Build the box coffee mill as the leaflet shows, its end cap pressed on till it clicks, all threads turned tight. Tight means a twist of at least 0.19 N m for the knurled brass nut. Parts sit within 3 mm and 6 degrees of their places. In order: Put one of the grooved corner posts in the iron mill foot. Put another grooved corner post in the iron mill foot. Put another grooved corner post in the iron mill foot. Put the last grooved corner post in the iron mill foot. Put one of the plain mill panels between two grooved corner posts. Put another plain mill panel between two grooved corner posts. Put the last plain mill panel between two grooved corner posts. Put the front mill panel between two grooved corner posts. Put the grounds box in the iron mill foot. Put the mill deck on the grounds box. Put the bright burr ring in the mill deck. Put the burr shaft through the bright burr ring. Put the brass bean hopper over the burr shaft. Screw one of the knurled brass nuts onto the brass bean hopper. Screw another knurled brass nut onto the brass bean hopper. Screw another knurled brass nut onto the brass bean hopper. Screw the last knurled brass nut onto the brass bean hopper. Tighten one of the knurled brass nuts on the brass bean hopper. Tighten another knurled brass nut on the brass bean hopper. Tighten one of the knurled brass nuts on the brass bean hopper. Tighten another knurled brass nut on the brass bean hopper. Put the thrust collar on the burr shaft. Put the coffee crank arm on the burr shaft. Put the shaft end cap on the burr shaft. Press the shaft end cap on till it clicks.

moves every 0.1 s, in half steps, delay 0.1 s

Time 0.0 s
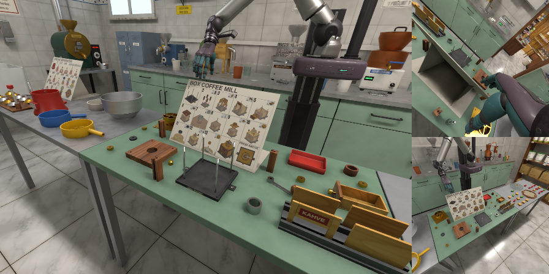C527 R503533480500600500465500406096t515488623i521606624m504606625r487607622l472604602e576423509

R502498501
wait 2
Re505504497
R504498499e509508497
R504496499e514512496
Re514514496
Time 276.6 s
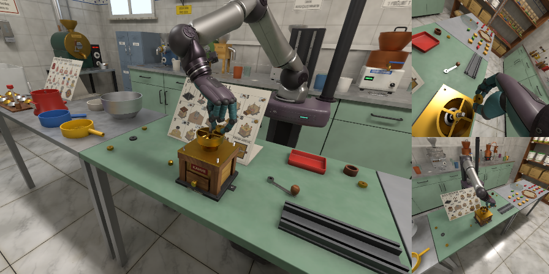C527 R507550371501600499582498443018t516531624i523564625m506563625r491540559l480538554e535475448

R413520523
R435528519500498500500
R453534516500498500500
R464540514
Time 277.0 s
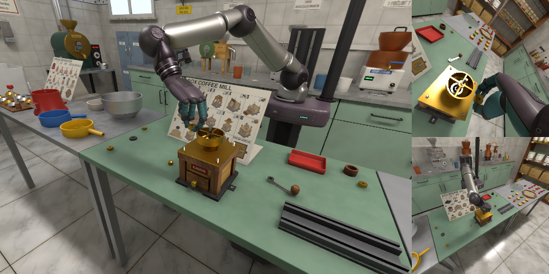C527 R491554375501600498583498445018t516531624i523564625m506563625r491540559l480538554e529486445

R478546510
R489548507
R497534503
R501516503499498502500
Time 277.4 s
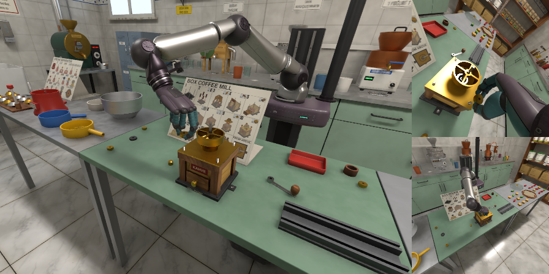C527 R487562376501600498584498445018t516531624i523564625m506563625r491540559l480538554e526491445

hold
hold
hold
hold
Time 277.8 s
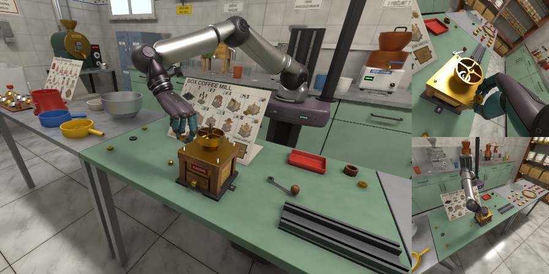C527 R487563376500600498584499446018t516531624i523564625m506563625r491540559l480538554e526491445

hold
hold
R504498501
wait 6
R502512501
R502524501
R502530501
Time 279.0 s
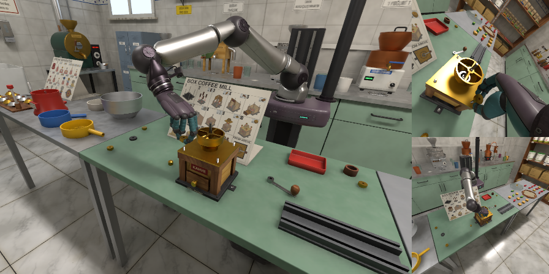C527 R487565376500600498584499446018t516531624i523564625m506563625r491540559l480538554e526491445

R502524501498500499500
hold
R502504501
hold
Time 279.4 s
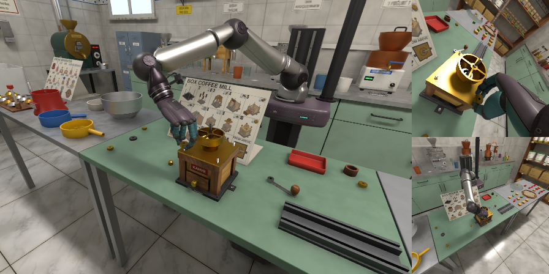C527 R487569376501600497584498446018t516531624i523564625m506563625r491540559l480538554e525493445

hold
R502504501
R501508503500506500500
R501508503500528500500
R501504503500554500500
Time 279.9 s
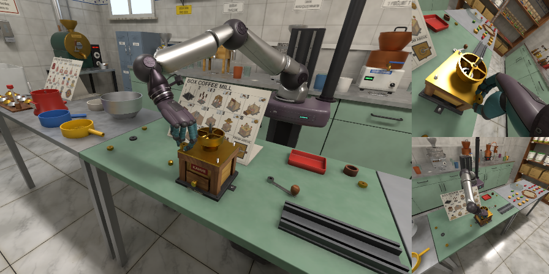C527 R487570376501600498581498442018t516531624i523564625m506563625r491540559l480538554e525492446

R501500503500572500500
R502500501500580500500e532430538
R502500501499580502500
R502500501499576502500
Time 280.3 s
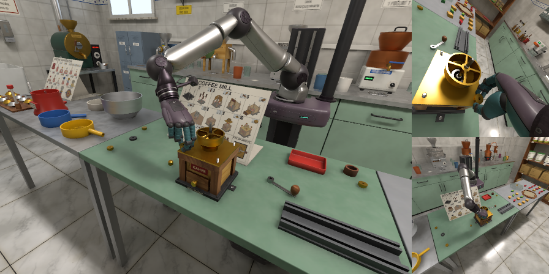C527 R487570376500600498548498412018t516531624i523564625m506563625r491540559l480538554e530480452

R501500503499554502500
hold
hold
hold
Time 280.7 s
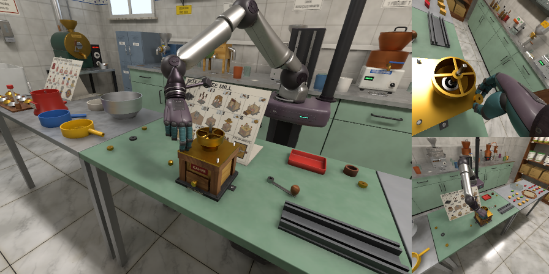C527 R487570376499600498526498403018t516531624i523564625m506563625r491540559l480538554e534475454

hold
R503502490503500499500t500504499i500498499m500498499
R509506480503500497500t500499500i500499500m500499500
R523504467503500497500t500498500i500502500m500502500
R536500461t500498500i500506501m500506501
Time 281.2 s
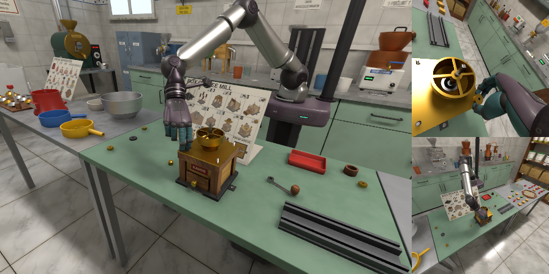C527 R487570375500600499525499403022t516526625i524563625m506562625r491540559l480538554e534476452

R534496460t500499499i500508500m500509500r500500502l500500501
R524498459i500505500r500500504l500500502
R506498462t501512498l499501504
R491498468t499518498i500501500r500499503
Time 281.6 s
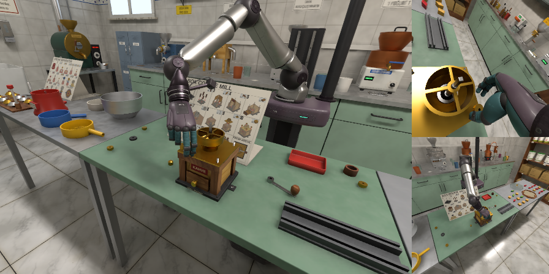C527 R491570370500600500525500403048t519507625i524571625m506571625r491540561l479538555e535476449

R478496478t494522497r500500502l500500503
R468498494t492517497r500500502
R468500515t491507498l500500502
R478500524t495502499m501500500r499500502
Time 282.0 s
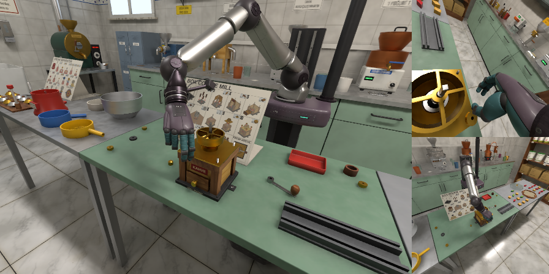C527 R488571366500600500525500403025t516531622i524571625m506571625r491540564l479538559e533479447

R488496530t496497501
R500498532t499494502
R512498529t501492502
R522498524t503491502
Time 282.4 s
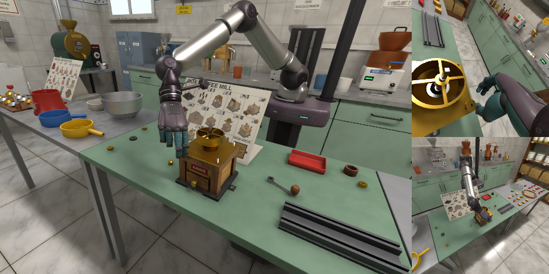C527 R485570371500600499526499403026t510531622i524571625m507571625r490540566l478539560e533478450

R529498515t506491502
R535500503t508493502
R533498489t509497501
R528498478t508501501
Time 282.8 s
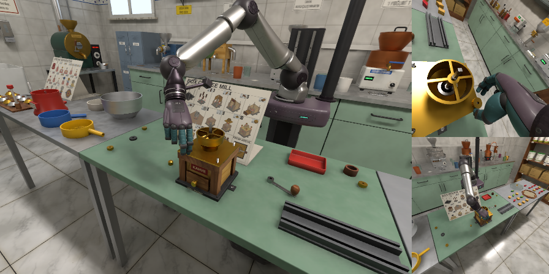C527 R489570373500600500525500403039t512517625i524571625m507571625r490540566l478539560e534475452

R519498468t506505500
R509498465t503508500
R498498468t500511499
R485498474t496512499
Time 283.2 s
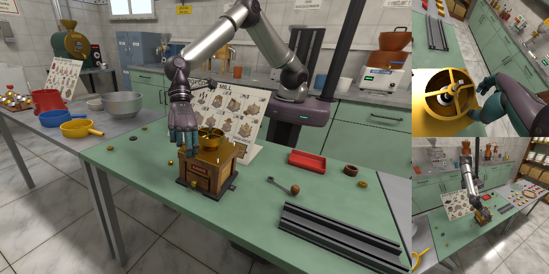C527 R492570369501600500525500403042t523515625i524571625m507571625r490540566l478539560e535476449

R475500486t494509499
R468498496t492506499
R469498511t491501499
R474500521t491497500
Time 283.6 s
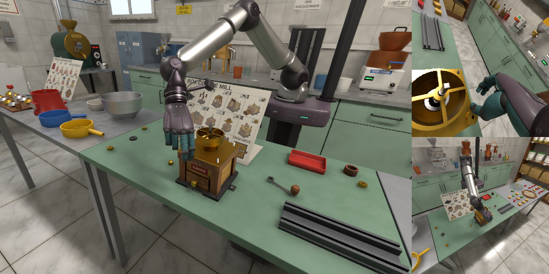C527 R488570366501600500526500403026t520530623i524571625m507571625r490540566l478539560e533479447

R486500531t492494500
R497500535t496491501
R511498533t499491501
R522498524t502492501
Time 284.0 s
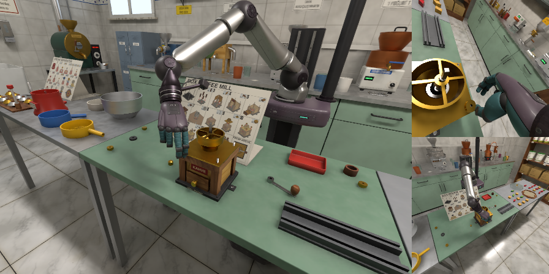C527 R485570371500600500526500403031t510526623i524571625m507571625r490540566l478539560e532478450

R529498514t504495501
R531498502t505498501
R528498490t506501501
R523498480t505504501
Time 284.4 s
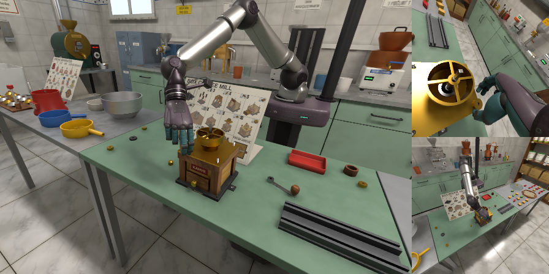C527 R489570373500600500526500403040t511516624i524571625m507571625r490540566l478539560e534475452

R518498470t505507500
R509500465t504510500
R496500467t501514499
R483500474t497515498
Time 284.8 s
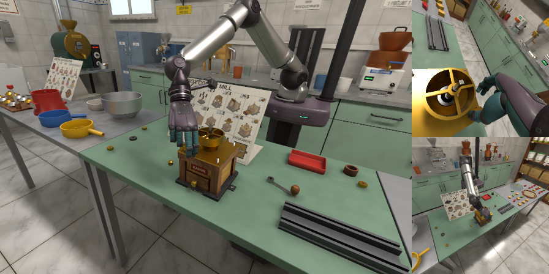C527 R492570369501600500526500403043t521514626i524571625m507571625r490540566l478539560e535476449

R473498487t494511498
R467498498t492507498
R470498514t493501499
R476500522t495497500
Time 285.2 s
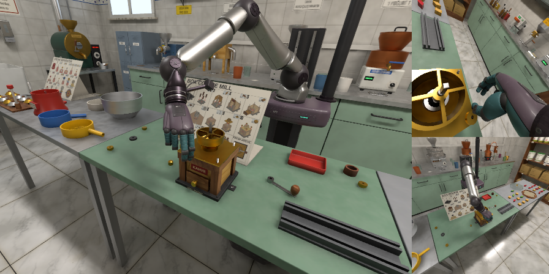C527 R488570366501600500526500403025t517531623i524571625m507571625r490540566l478539560e533479447

R486498529t496495501
R498500533t498492502
R511498531t500491502
R521500528t502491502
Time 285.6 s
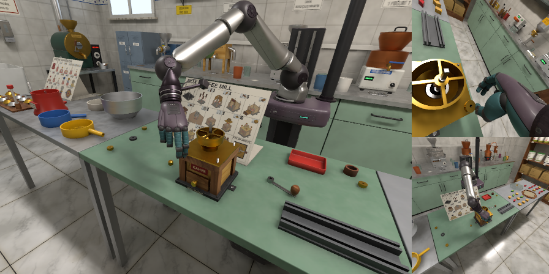C527 R485570370500600500526500403028t510529623i524571625m507571625r490540566l478539560e532478450

R520498517t505492502
Rt507495501
Rt506498500
Rt505501500
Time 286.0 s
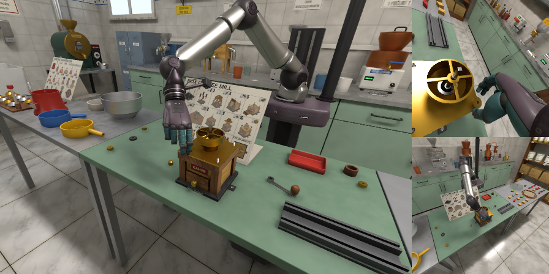C527 R488570373500600500526500403038t514518625i524571625m507571625r490540566l478539560e533476452

Rt503502500
R504498501t502504500
R513500500
R522500497t501505499
R527500488t500506499
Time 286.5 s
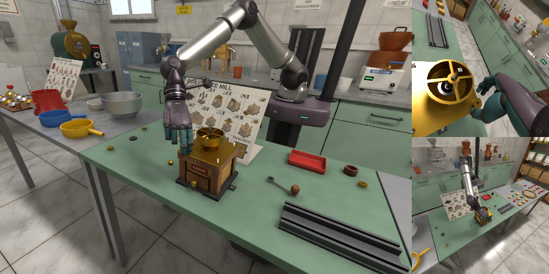C527 R488571373500600500526500403039t516518625i524571625m507571625r490540566l478539560e534475452

R526500479t501507499
R516498469t501509499
R507498464t499511499
R496498467t496512499
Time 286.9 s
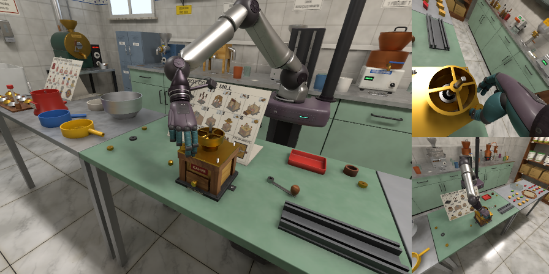C527 R492571370501600500526500403040t520516625i524571625m507571625r490540566l478539560e534475450

R483498476t493511498
R474498490t492506499
R470500501
R473500512t496498500
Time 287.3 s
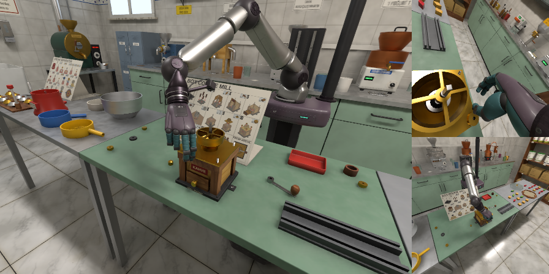C527 R489570366500600500526500403026t515530623i524571625m507571625r490540566l478539560e533478447

R478500522t498496500
R488498530t499494501
R500498532t501493501e505490512
R512498529t502493501
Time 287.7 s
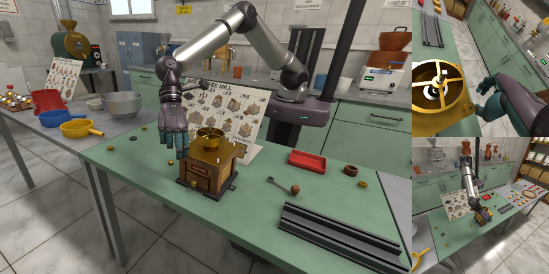C527 R485571369500600500526499403029t511528623i524571625m507571625r490540566l478539560e532479450

R521500526t504493501
R529498515t506494501
R532498504t507497501
R531498489t506500501
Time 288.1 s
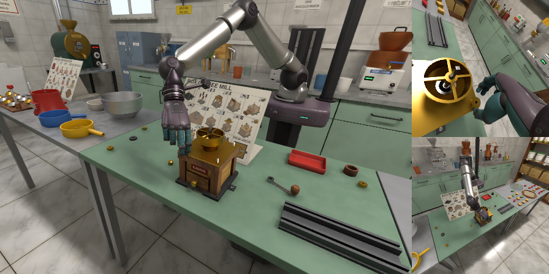C527 R488571373500600500526500403038t512518624i524571625m507571625r490540566l478539560e534475452

R526500479t505503500
R516498469t503506500
R507498466t501508499
R495498469t498510499
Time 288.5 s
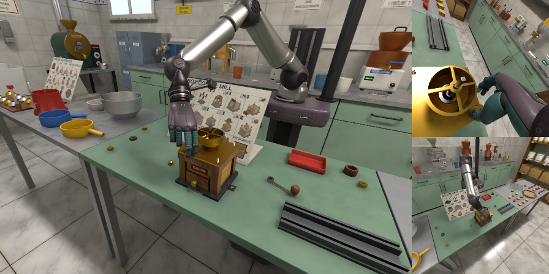C527 R492571370501600500526500403042t520514625i524571625m507571625r490540566l478539560e535475449

R485498474t495512499
R475498488t493508499
R466498500t491506499
R469500513t492501500
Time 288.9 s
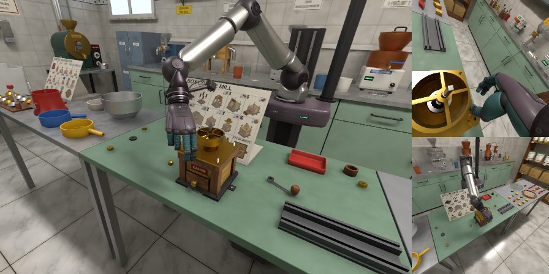C527 R490570365501600500526499403028t519528624i524571625m507571625r490540566l478539560e534478447

R476500524t494497500
R486500531t496494501
R498498533t499492501
R511498531t501492501
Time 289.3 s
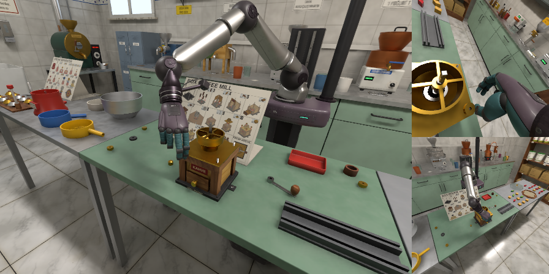C527 R485571369500600500526500403028t511529623i524571625m507571625r490540566l478539560e532479449

R521498526t503493501
R529498515t505495501
R530498503t507497501
R529498488t506500500
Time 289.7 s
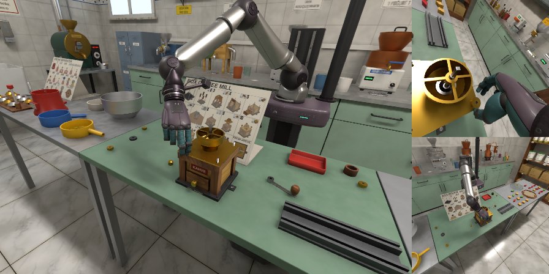C527 R488571373500600500526500403038t511518624i524571625m507571625r490540566l478539560e534475452

R526498477t506503500
R516498469t504506500
R508498467t503509500
R495498469t499512499
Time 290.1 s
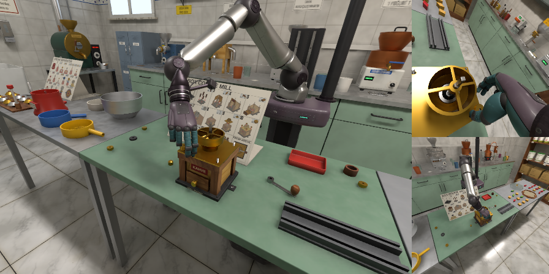C527 R492571370500600500526500403043t520513625i524571625m507571625r490540566l478539560e535475450

R485498474t495513499
R473498485t493510498
R467498498t491507499
R469500513t493501499
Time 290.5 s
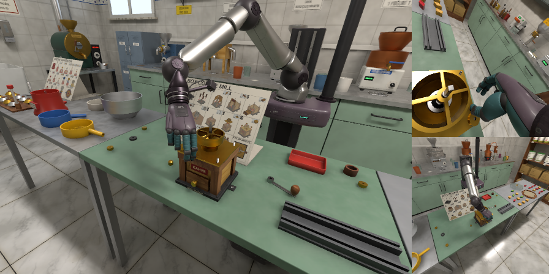C527 R490570366500600500526500403028t518529624i524571625m507571625r490540566l478539560e533478447

R476500524t495497500
R486498529t497495501
R500498534t499493501
R512498529t501493501
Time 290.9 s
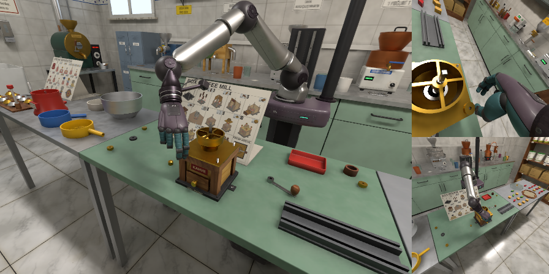C527 R485571369500600500526500403028t511528623i524571625m507571625r490540566l478539560e532479449

R522498524t503493501
R520498517t505494501
Rt507497501
Rt506500501
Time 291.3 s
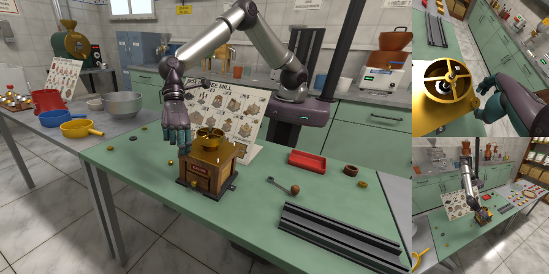C527 R488571373500600500526500403037t512519624i524571625m507571625r490540566l478539560e533476452

hold
R503500499t503503500
Rt502504500
hold
Rt501505499
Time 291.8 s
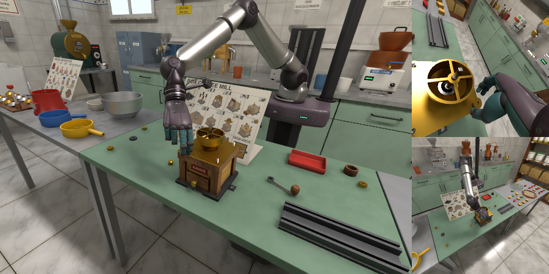C527 R488571373500600500526500403037t516519625i524571625m507571625r490540566l478539560e533476452

R503500499t500506499
hold
Rt500507499
hold
Rt499508499
hold
R508498496t499509499
R516498495
R525498489
R528498479t500511498
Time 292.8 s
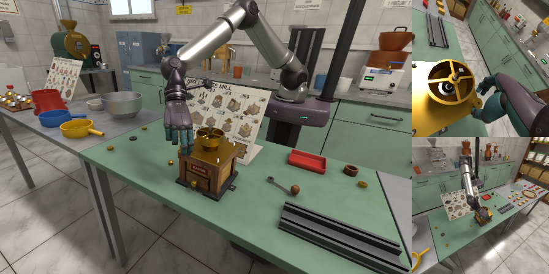C527 R489571373500600500525500403038t513518625i524571625m507571625r490540566l478539560e534475452

R526498471
R518498464t502515497
R503498463t500519497
R488498467t496518497
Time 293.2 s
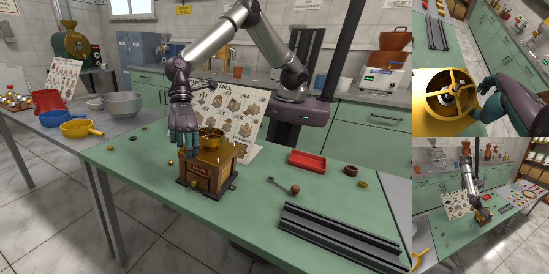C527 R492571368501600500526500403031t519526623i524571625m507571625r490540566l478539560e535476449

R476500482t495509498
R474498496t498496501
R474498509t499491502
R476498517t500490502
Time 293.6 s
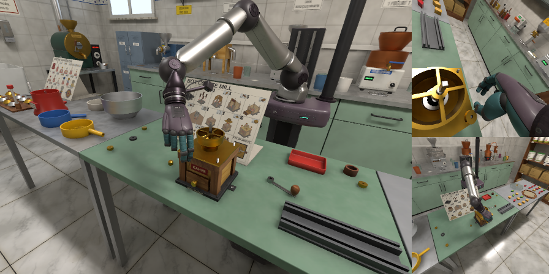C527 R488571366500600500526500403027t514530623i524571625m507571625r490540566l478539560e533479447

R484498524t501492501
R492500533t501492501
R506500535t501490501
R517500533t503490502
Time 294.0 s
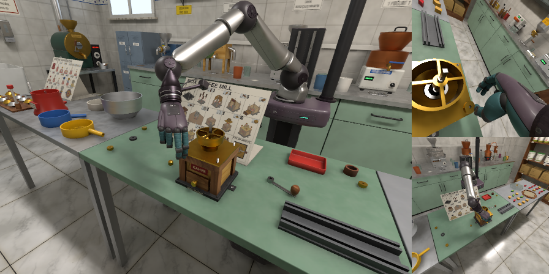C527 R485571370500600500526500403031t512525623i524571625m507571625r490540566l478539560e532479450

R527500521t504492501
R532498510t506496501
R531498495
R528498484t503503500
